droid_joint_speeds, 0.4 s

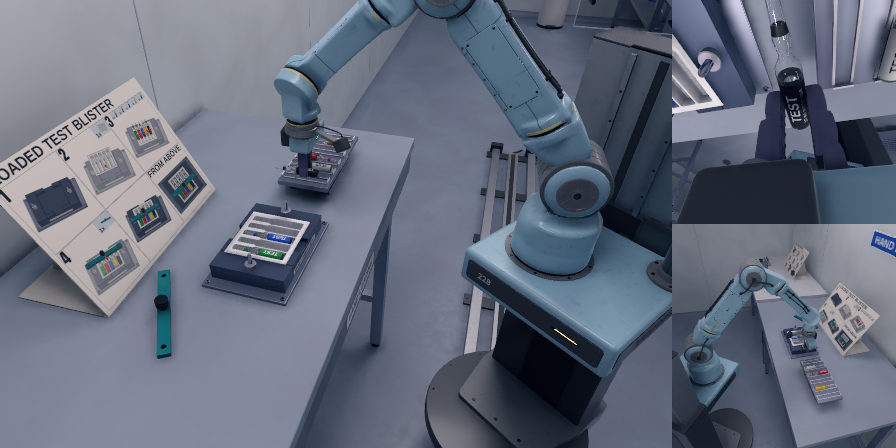R joints 51 35 -7 101 -8 52 -20, 353 -424 110, 0 0 -100, -81 -59 0, 17. Torso joints 532. Base. Camera 860 364 680, -48 -64 -61, -80 60 0

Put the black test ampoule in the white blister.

[-0.42, 0.07, 0.00, -0.06, 0.02, -0.01, 0.42, 0.84, 0.000, 0.000, 0.000, 0.000]
